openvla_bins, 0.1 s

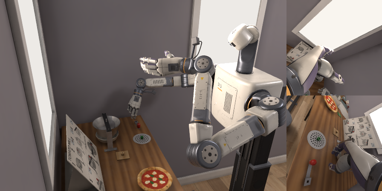R -63 136 1711, -24 85 46, -14 44 -89, 34, tips 15 24 124, 23 72 125, 6 72 125, -10 40 65, -21 39 59. L 49 -165 1054, -46 -41 79, 88 -34 34, 96, tips 15 12 123, 21 -106 124, 4 -106 125, -13 -107 122, -28 -104 102. Camera 965, 0 -91 -42

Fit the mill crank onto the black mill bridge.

134 132 135 126 122 111 106 128 128 128 128 128 128 128 128 128 128 128 128 128 128 128 128 128 128 128 128 128 255 128 128 128 128 128 128 128 128 128 128 128 128 128 128 128
